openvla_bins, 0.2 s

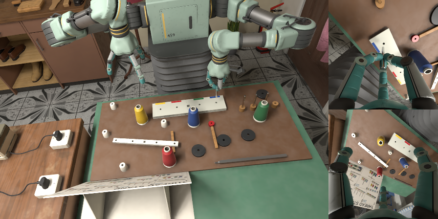R -122 -151 853, 12 63 76, 99 -12 -5, 142, tips 0 -82 147, 71 41 147, -71 41 147. L 237 -101 1028, 12 64 76, 6 76 -64, 3, tips 0 9 146, 9 -4 146, -8 -5 146. Base. Camera 878, -12 -64 -76

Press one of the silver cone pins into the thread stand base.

128 128 128 128 128 128 255 128 128 128 128 128 128 128 128 128 128 128 128 128 128 128 0 128 128 128 128 128 128 127 129 128 128 128 128
